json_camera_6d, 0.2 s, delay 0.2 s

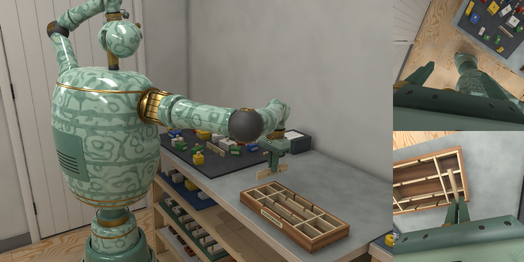R 272 132 1266, 1 94 34, -53 -29 80, 5. L -337 -355 1545, 7 91 41, 77 21 -60, 110. Base. Camera 680, -1 -94 -34
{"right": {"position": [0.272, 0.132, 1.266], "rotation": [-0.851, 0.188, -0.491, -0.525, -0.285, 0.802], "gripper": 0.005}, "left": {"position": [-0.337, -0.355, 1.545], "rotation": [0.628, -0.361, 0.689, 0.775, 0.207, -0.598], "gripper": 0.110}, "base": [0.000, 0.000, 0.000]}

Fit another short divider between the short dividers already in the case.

{"right": {"position": [0.283, 0.178, 1.187], "rotation": [-0.856, 0.180, -0.485, -0.518, -0.278, 0.809], "gripper": 0.000}, "left": {"position": [-0.337, -0.355, 1.545], "rotation": [0.628, -0.362, 0.689, 0.775, 0.207, -0.597], "gripper": 0.110}, "base": [0.000, 0.000, 0.000]}
